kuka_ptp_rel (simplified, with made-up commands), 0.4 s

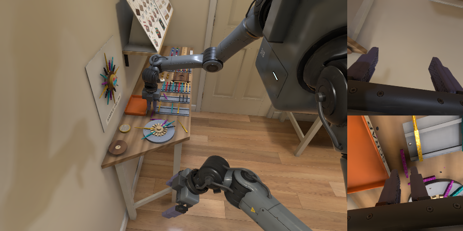R joints 23 24 -7 59 -73 -63 -18, 492 -363 51, 0 0 -100, -100 6 0, 22. L joints -18 46 -44 130 31 -63 31, 330 210 156, 56 0 -83, 0 100 0, 94. Torso joints 669. Base. Camera 305 520 794, 5 -74 -67, -100 -9 3

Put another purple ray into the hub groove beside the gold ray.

R: PTP_REL {A1 -0.04, A2 -0.07, A3 -0.78, A4 -0.55, A5 1.55, A6 0.50, A7 -0.94}
L: PTP_REL {A1 0.00, A2 0.00, A3 -0.05, A4 0.02, A5 0.08, A6 0.00, A7 -0.05}
